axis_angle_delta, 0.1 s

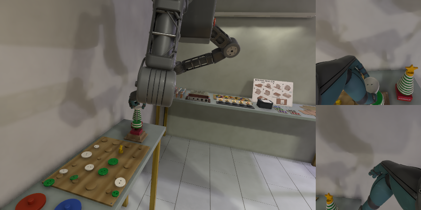R 259 -304 266, 31 52 -79, 95 -20 24, 96, tips 15 -12 123, 21 106 124, 4 106 125, -13 107 122. L 246 -18 186, 12 -37 -92, -94 -34 1, 28, tips 15 -17 124, 15 -76 125, 6 -44 63, -10 -42 56. Base. Camera -83 799 479, 24 -92 -30, -96 -27 7

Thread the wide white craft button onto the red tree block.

right position: 0.0 0.0 0.0
left position: 0.3 -0.7 -0.6; rotation: -0.82 -0.22 -0.53 0.4; gripper: 1.3; thumb: 0.1 -1.5 -0.2; index: 0.2 1.4 -0.3; middle: 0.0 0.0 0.0; ring: 0.0 0.0 0.0
base: 0.0 0.0 0.0
